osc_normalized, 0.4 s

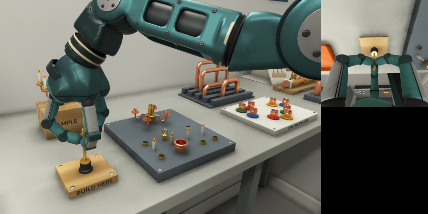R 516 152 59, 0 0 -100, -71 -71 0, 6, tips 0 -11 135, 10 6 136, -10 6 136. Camera 164 362 286, 60 -72 -36, -76 -65 4

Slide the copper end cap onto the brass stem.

[0.000, 0.000, 0.000, 0.000, 0.000, 0.000, 0.46, 0.000, -0.111, 0.011, 0.094, 0.055, 0.004, -0.094, 0.055, 0.004]
